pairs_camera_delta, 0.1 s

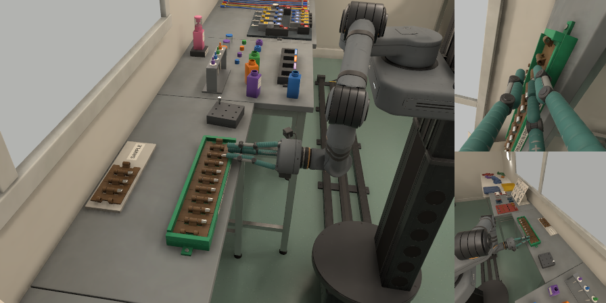R 13 -3 1153, -99 -10 12, 14 -11 98, 19. Base. Camera 721, 0 -81 -59

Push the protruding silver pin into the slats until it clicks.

position x=-7 y=-1 z=+3 rotation rx=+0.1 ry=+0.4 rz=+0.2 grip=+1 | base forward=+0 left=+0 turn_left=+0.0
